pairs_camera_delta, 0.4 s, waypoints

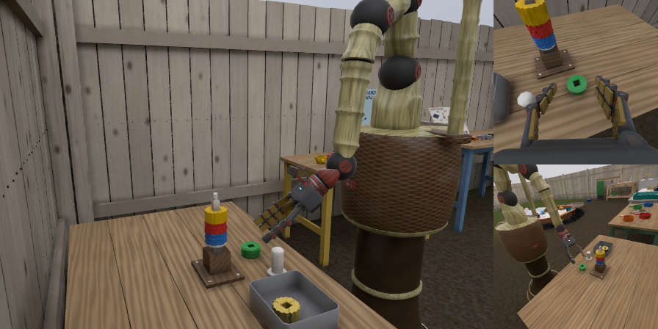R 52 183 984, -76 65 5, -13 -22 97, 84. Camera 474, 0 -97 -22

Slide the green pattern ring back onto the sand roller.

position x=+4 y=+6 z=+6 rotation rx=+0.0 ry=+0.1 rz=-0.1
